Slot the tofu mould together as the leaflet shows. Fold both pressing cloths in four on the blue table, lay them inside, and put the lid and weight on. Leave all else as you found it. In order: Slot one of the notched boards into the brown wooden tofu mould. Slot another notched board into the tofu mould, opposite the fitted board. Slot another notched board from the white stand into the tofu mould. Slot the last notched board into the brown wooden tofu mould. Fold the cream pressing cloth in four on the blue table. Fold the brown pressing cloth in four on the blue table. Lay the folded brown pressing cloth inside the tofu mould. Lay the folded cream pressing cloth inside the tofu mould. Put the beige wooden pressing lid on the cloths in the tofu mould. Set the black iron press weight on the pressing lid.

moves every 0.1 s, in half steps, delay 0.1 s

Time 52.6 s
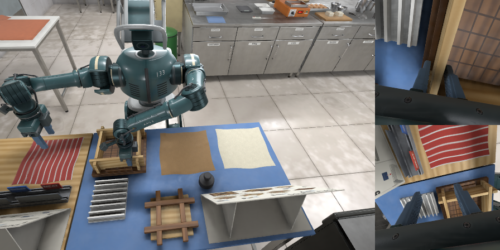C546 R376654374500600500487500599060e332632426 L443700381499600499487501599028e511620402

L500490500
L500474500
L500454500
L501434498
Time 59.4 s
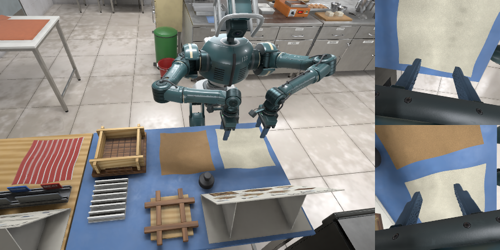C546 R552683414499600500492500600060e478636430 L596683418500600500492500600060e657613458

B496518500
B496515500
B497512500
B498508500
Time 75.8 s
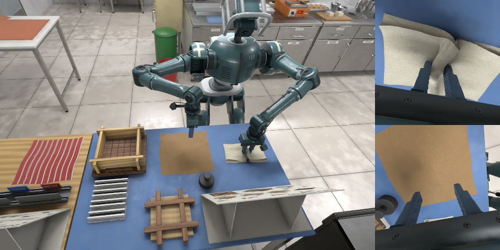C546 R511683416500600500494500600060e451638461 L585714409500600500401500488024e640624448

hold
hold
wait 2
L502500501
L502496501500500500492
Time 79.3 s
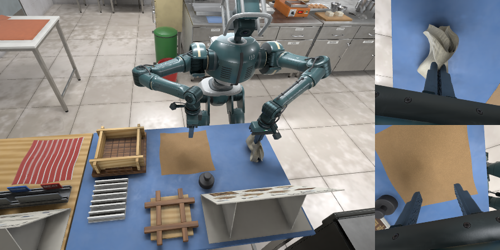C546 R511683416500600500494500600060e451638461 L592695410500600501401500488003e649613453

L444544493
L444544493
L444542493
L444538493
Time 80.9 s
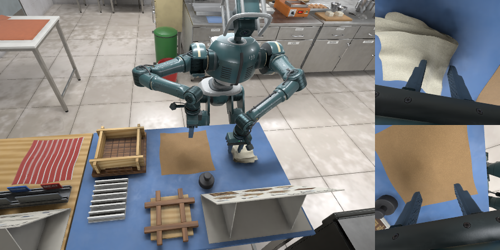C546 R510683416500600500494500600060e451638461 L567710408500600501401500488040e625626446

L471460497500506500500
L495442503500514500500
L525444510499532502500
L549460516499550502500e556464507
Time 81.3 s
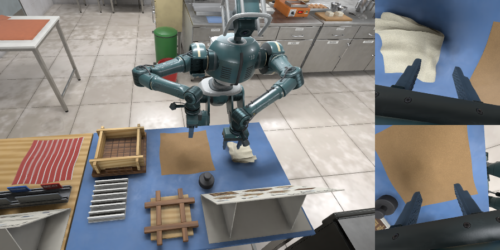C546 R510683416500600500494500600060e451638461 L563701408500600501400500496060e621624447

R506500499 L562474519500560500500e565470508
R513500500 L562476522500562500500e569480509
R533500501 L562476522500564500500e570482512
R556500501500498500500 L565476521500564500500e569484517
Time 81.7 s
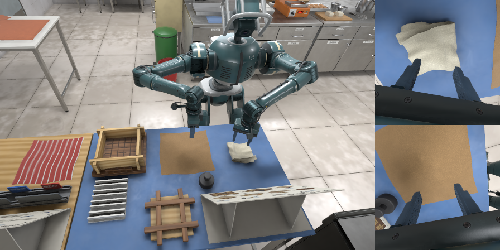C546 R513683416500600500494500600060e452638460 L576695412500600500408500539060e635618449

R582500499500496500500 L564474523501564498500e566486520
R601500499 L564476523501564498500e565490521
R612500500500496500500 L563476520500564500500e565492524
R616500503 L563476520500564500500e566496527
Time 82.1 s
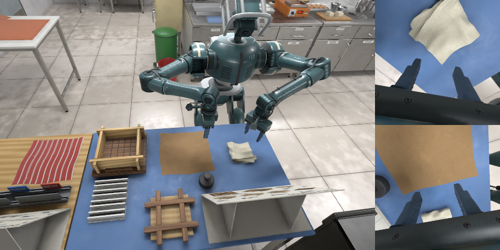C546 R531683416500600500492500600060e462637450 L589690417500600500436500577060e650615453

R616500503498496499500 L562476522500562500500e562498529
R612500500498496499500 L559476522503560500500e557498531
R590500500 L549480516501550498500e546498526
R564498500500498500500 L535486510500536500500e531498519
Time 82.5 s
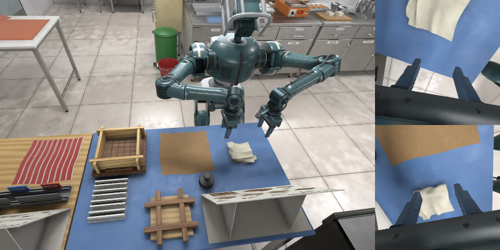C546 R555683417499600500489500599060e481636437 L602684421500600500476500597060e663614459

R531498499 L518494507500520500500e517500511
hold
hold
R500500500
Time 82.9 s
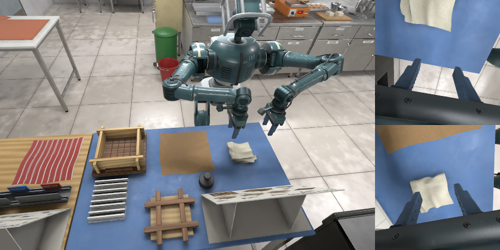C546 R561683417499600500488500599060e489635434 L606683422500600500488500599060e668614462

hold
B500498500
B500494500
B500490500
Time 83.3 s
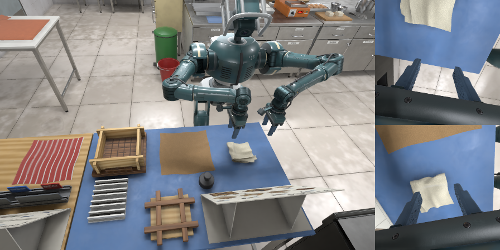C546 R561683417499600500488500599060e488635434 L605683422500600500488500599060e667614462

B500486500
B500482500
B500478500
B500475500
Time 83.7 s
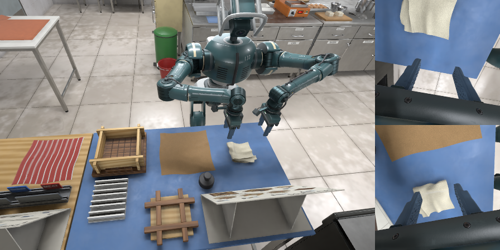C546 R554683416499600500488500599060e483635433 L599683421500600500488500599060e662614461

B500472500
B500469499
B500467499
B500465500
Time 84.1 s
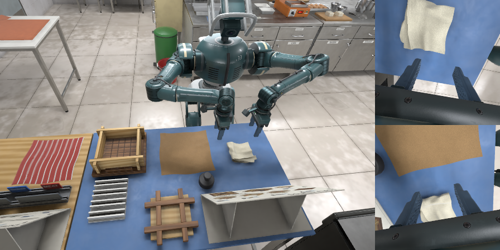C546 R542683414499600500488500599060e471635432 L586683420500600500488500599060e650614460

B500463500
B500462500
B500461500
B500461500
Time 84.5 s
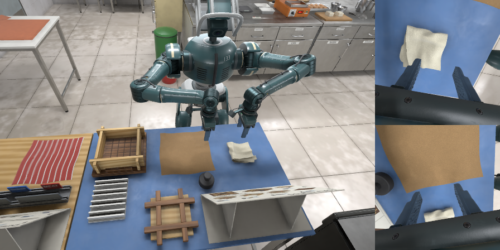C546 R526683412500600500488500599060e455635430 L570683418500600500488500599060e635614457

B499461499
B499462499
B500463500
R500500500 B500465500
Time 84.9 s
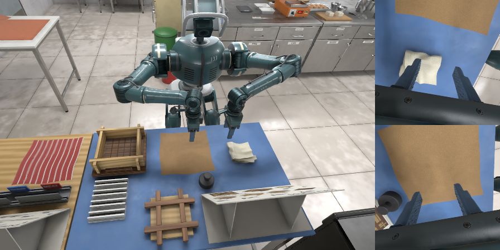C546 R509683410500600500488500599060e439635428 L554683416500600500488500599060e618614455

B500467500
B500469500
B500471500
B500474500
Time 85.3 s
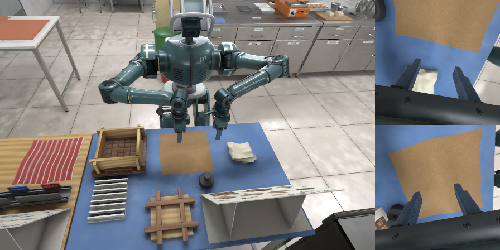C546 R495683408500600500488500599060e424635426 L540683414500600500488500599060e604614453

B500478500
B500482500
B500485500
B500489500
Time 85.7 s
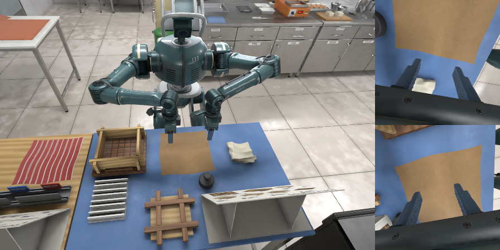C546 R486683407500600500488500599060e415635425 L531683412500600500488500599060e594614452

B500493499
hold
hold
hold
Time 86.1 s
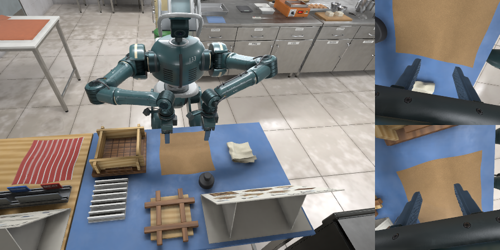C546 R484683407500600500488500599060e411635424 L528683412500600500489500599060e590614452

hold
hold
R499518502 L500518500
R500542503 L500540500
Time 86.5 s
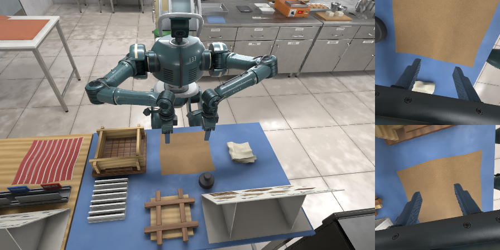C546 R484683407500600500488500599060e411635424 L528683412500600500489500599060e591614452

R499570504503502500500 L499566502500502500500
R499586504 L499582502
R498592506 L500590503500502500500e491538483
R499586507500502500500 L500584503500502500500e490534484
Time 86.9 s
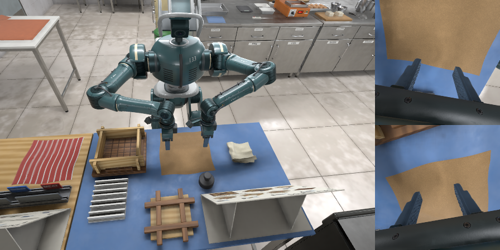C546 R484699408500600501489499599060e411642424 L528698412500600500490500599060e590620449

R499570504 L499568502e494532488
R499554502 L500552500e493528489
R500536500 L500536500e495518493
R500522500 L500522500
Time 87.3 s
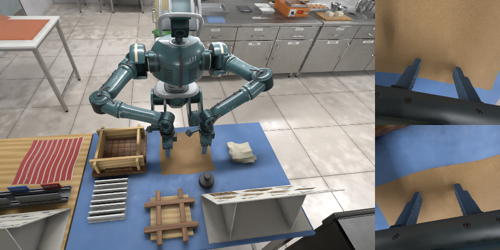C546 R483713409500600501490499600060e411649425 L528712413500600500490500600060e588627446

R500512500 L500512500
R500508500 L500506500
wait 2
L500506500
R500506500500500500492 L500508500502500501492
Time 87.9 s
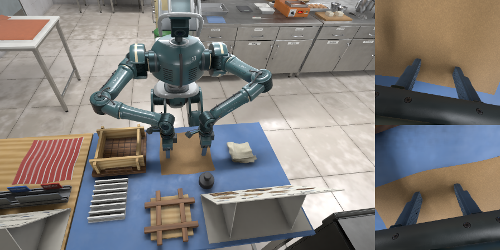C546 R484714409500600501490499600060e411650425 L528714413500600500490500600060e588629446

hold
L502508501501500498492
R498506499502500501492
L502508501500500500492
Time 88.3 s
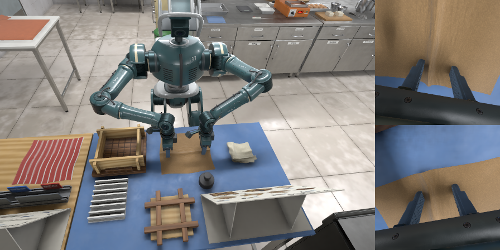C546 R484714409500600501490499600048e411650425 L528714412500600500490500600047e588629446

R499506502500500500492 L502508501502500501500
L502508501502500501492
R497506500502500501492
L502508501501500498492
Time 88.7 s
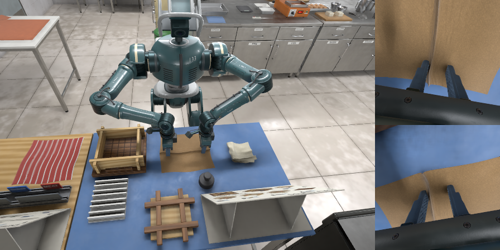C546 R484714409501600501490500600033e411650425 L528714412499600500490500600032e588629446

R498506499500500500492
L502508501501500498492
R499506502502500501492
L502508501502500501493
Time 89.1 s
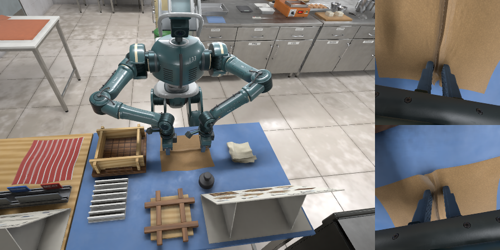C546 R484714409501600500490500600017e410650425 L528714412500600500490500600017e588629445

R500506500500500503494
L502508501500500500496
R498506499500500500497 L502508501501500498500
L500508503501500498497
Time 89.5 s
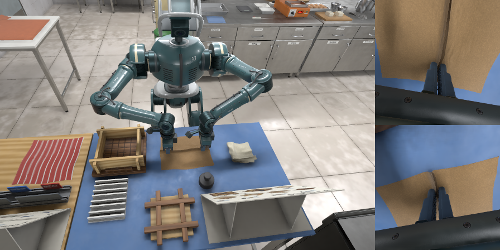C546 R484714409500600500490500600003e411650425 L528714412500600499490501600004e588629446

hold
hold
R499506502502500501497
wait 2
R497490510 L500492513
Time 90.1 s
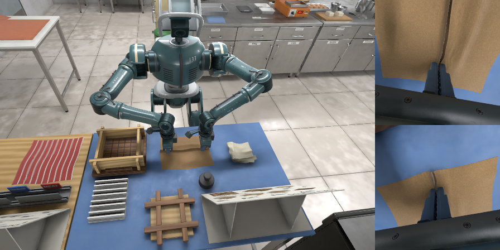C546 R484714408500600501490499600002e411650425 L528714412500600499490501600002e588629446

R495472522 L500474523
R497444533 L497446533
R496428543 L497430542e518454522
R497422546 L498422547e516450525
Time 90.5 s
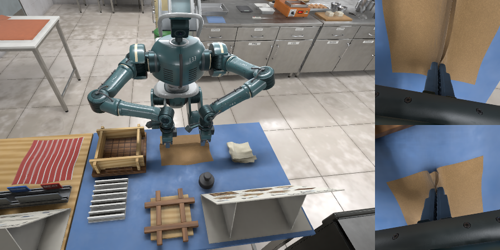C546 R483706414500600501490499599002e409648425 L528706418500600500490500600002e590625447

R497424546500500500500 L495422547e516454525
R496428543 L498428544e516462525
R496438537 L497438539e510464523
R497458526 L497458526
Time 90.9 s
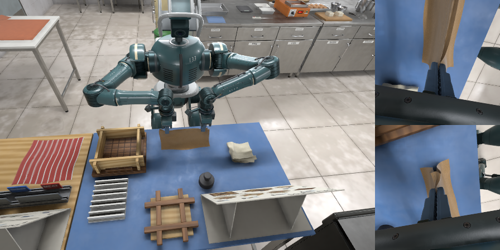C546 R482690423500600500490500599002e407640426 L527690427500600500490500600002e594616453

R498476512 L498476512
R501492498 L501494498
R502506488 L502506488
R502522476 L503520474
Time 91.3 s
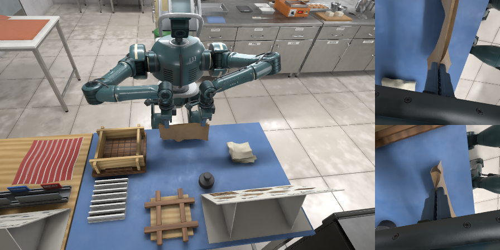C546 R482686425500600501490499599002e407637426 L527686429500600500490500600002e594612455

R503534461 L503532461
R503542451 L505542453
R504546447 L504548447
R505548445 L505550445
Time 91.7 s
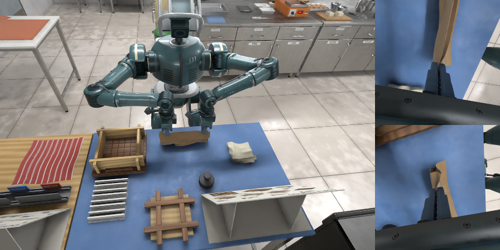C546 R483693417500600501490499599002e408640425 L527693421500600500490500600002e593616452

R505548445497500500500 L505548445e481524479
R504548447 L505548445
R504548444 L504548444
R505546443 L505546443
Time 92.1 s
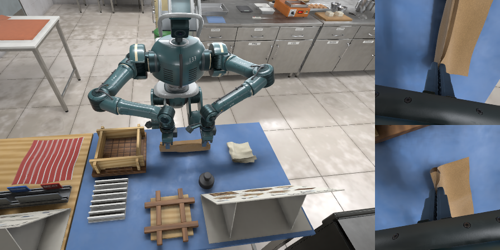C546 R484704405500600500490500600002e411645424 L529704409500600500490500600002e589623447

R505542443 L504540444
R503532454 L503532454
R502520466500500500528 L502522466499500502528
R502510481 L502510481
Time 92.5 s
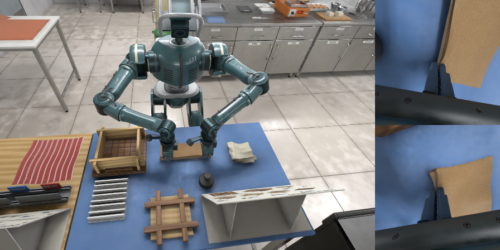C546 R485712394500600500490500600002e415649423 L530712398500600500490500600002e584630443

hold
hold
hold
hold
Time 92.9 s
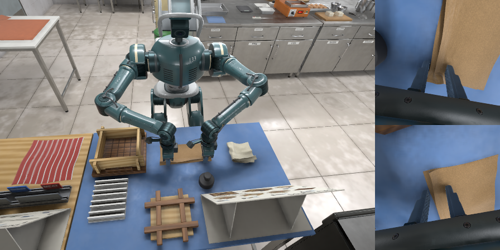C546 R485712393500600500490500599030e417650423 L530712397500600500490500600030e583632443

R500500497 L500500497
R502500488 L500500490
R502498478 L501500480
R505492465 L503496467
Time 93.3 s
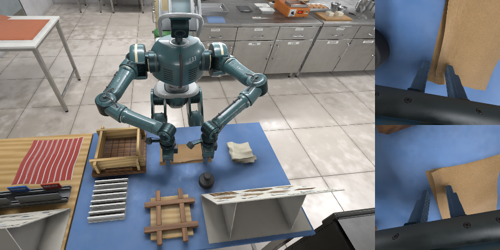C546 R485712391500600500490500600030e417650423 L530712395500600500490500600030e583632442

R505482458 L504488460e478498490
R504458470500498500500 L503464467
R506438487500492500540 L508442483498500499530
R512440507498474499540 L527438511
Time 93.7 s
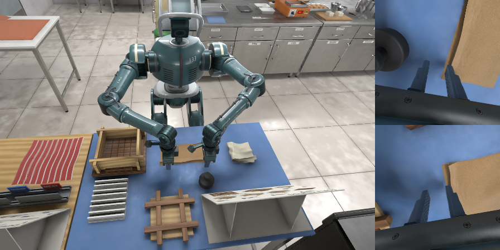C546 R486706384500600501489499599032e421648422 L531707388500600500490500600031e580631441

R521458522500456500539 L549446534
R526472531500442500500 L570456551e572464548
R529478534500436500500 L579464561
R530480537500434500500 L586468566
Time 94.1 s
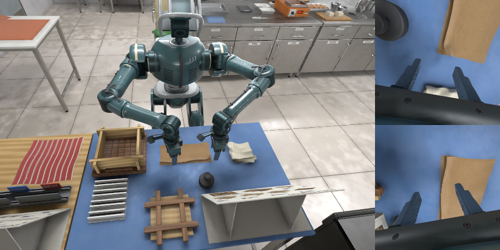C546 R491698389500600500456500590068e422643421 L542696396500600499490501600060e590624448

R531480538502434501500e515484497 L586470566
R530480537502434501500e517482498 L586470566e542492544
R530480537500434500500 L586468566
R530482537500434500500 L586470566
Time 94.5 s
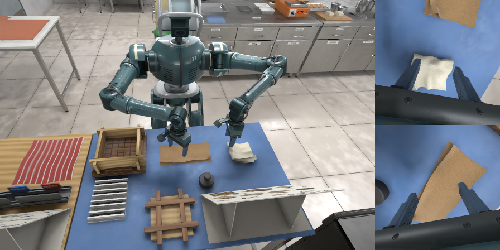C546 R497693397500600500419500558075e425640421 L560689410501600500490500600060e607620463

R530480537502434501500 L584470565
R530480537502434501500 L564476551
R529482534500438500500 L544484535
R523484526500450500500 L523492516
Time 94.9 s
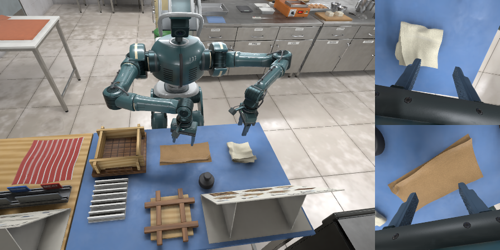C546 R503689405500600500401500513075e429638420 L575684423500600499490501600060e619622482

R515488520500464500500
R507494511500480500500
hold
hold
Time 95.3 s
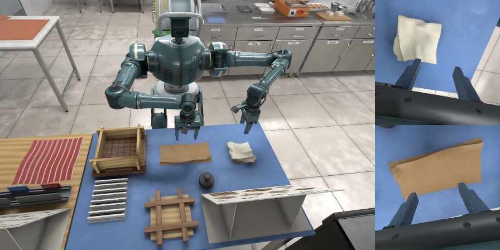C546 R506687408500600500401500490075e432637420 L577683424500600500490500600060e621623485

hold
R503518500
R506538499
R506562499503498500500
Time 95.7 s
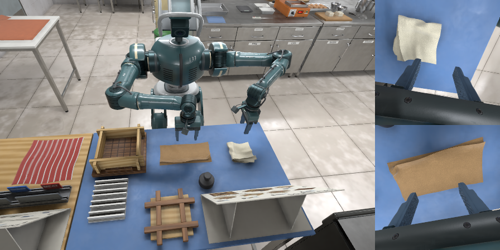C546 R506689408500600500400500490075e432637420 L577683424500600500490500600060e621623485

R507578498
R506584499500498500500
R507576501
R504560501
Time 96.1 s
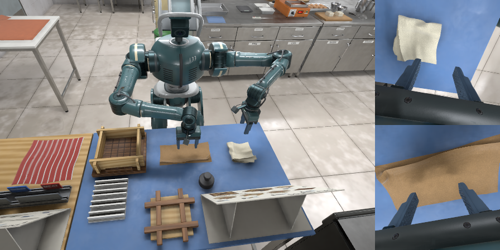C546 R508705408500600501401500489075e434645420 L577683424500600500490500600060e621623485

R501546498
R500530500
R500518500
R500510500
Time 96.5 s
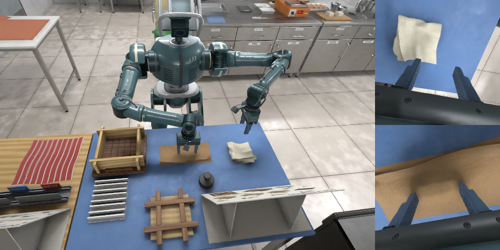C546 R508714408500600500401500489075e434650421 L577683424500600500490500600060e621623485

hold
hold
R500508500
R500508500500500500492
hold
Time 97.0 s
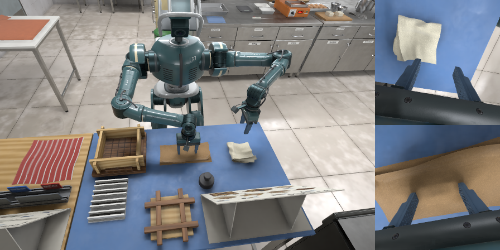C546 R509714408501600500401501489075e434651421 L577683424500600500490500600060e621623485

hold
R499508502502500501492
hold
R497508500500500500492
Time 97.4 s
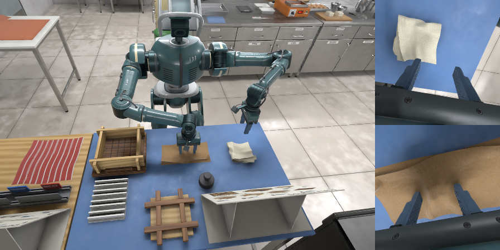C546 R509714408501600501401501489060e434651421 L577683424500600500490500600060e621623485

hold
R497508500502500501492
hold
R500508500500500500492
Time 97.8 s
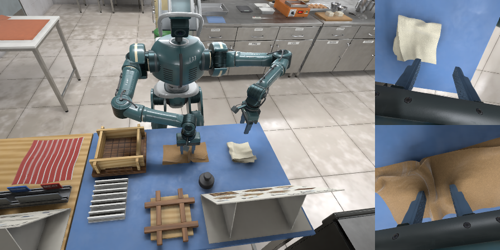C546 R508714408501600501401501488045e434651421 L577683424500600500490500600060e621623485

hold
R497508500502500501492
hold
R499508502500500500492
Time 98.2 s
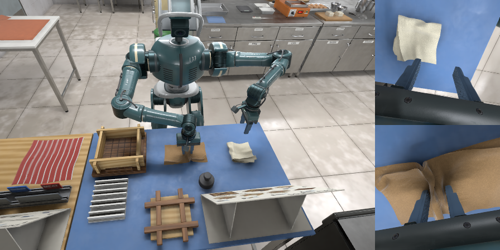C546 R508714408501600501401501488030e434651421 L577683424500600500490500600060e621623485

hold
R497508500502500501497
R497508500502500501500
hold
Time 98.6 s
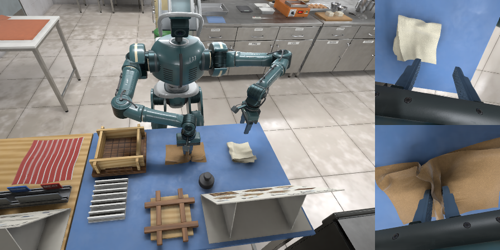C546 R509714408501600501401501488020e434651421 L577683424500600500490500600060e621623485

hold
R499502502
R499496502500500500492
hold
R498496499500500500495
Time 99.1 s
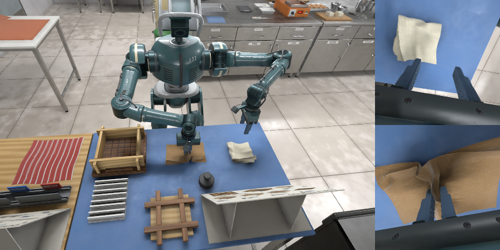C546 R508714408501600501401501488012e434651421 L577683424500600500490500600060e621623485

hold
hold
hold
R500500500500500500511
hold
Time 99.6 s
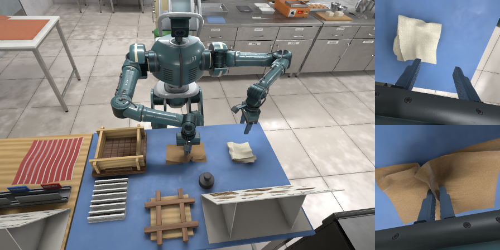C546 R508714408501600501401501488010e434651421 L577683424500600500490500600060e621623485

hold
hold
R501500498
R501500496
R502500488
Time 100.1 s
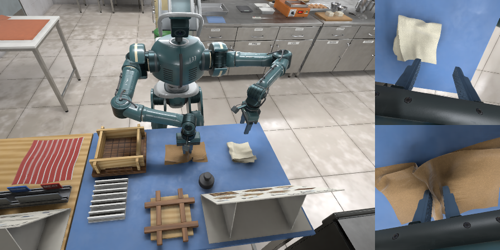C546 R508714408501600501401501488021e434650421 L577683424500600500490500600060e621623485

R502500481
R502500481
R501500486
R502500491
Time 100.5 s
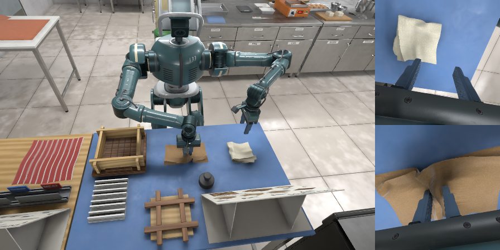C546 R509714405501600501401501488021e435650421 L577683424500600500490500600060e621623485

hold
hold
R498500499500500500492
hold
